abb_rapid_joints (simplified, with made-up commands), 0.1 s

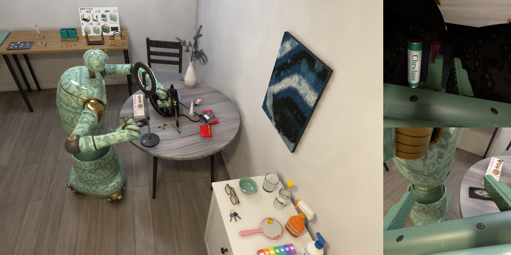R joints 87 113 -67 118 -58 127 -157, 252 -351 295, -30 88 -37, 86 42 30, 110. L joints 104 5 -103 69 -122 85 -54, 619 -3 35, 20 -1 -98, -97 11 -20, 15. Torso joints 191. Base. Camera 279 -1529 1306, 25 69 -68, 95 -29 5
T_ROB_R: MoveAbsJ [86.9,113.5,-67.2,118.5,-57.8,127.2,-157.4], v10, fine, tool0;
T_ROB_R: g_MoveTo 110.0;
T_ROB_L: MoveAbsJ [104.0,4.6,-103.3,68.9,-121.8,85.4,-54.3], v10, fine, tool0;
T_ROB_L: g_MoveTo 15.0;
Set_torso [190.7];
Set_base [0.0,0.0,0.0];

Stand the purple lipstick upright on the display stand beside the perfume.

T_ROB_R: MoveAbsJ [86.9,113.6,-67.2,118.5,-57.8,127.3,-157.5], v10, fine, tool0;
T_ROB_L: MoveAbsJ [104.8,4.2,-103.1,68.1,-120.6,86.8,-55.3], v40, fine, tool0;
T_ROB_L: g_MoveTo 24.0;
Set_base [0.1,-0.1,0.0];
